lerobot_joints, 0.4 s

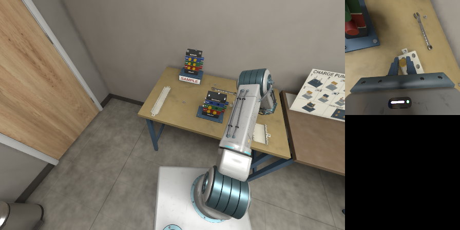R joints 18 67 -33 87 99 60 10, 636 -303 69, 62 28 -73, 74 -52 43, 20. Torso joints 606. Base. Camera -3 152 808, 59 2 -80, 3 -100 0
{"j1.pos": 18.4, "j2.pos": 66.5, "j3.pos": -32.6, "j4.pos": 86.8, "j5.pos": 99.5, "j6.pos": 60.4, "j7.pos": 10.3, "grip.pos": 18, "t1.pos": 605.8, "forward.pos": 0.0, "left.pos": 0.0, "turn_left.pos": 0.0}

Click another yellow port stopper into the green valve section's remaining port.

{"j1.pos": 10.5, "j2.pos": 58.6, "j3.pos": -35.4, "j4.pos": 110.2, "j5.pos": 112.8, "j6.pos": 60.2, "j7.pos": -37.0, "grip.pos": 0, "t1.pos": 605.4, "forward.pos": 0.0, "left.pos": 0.0, "turn_left.pos": 0.0}
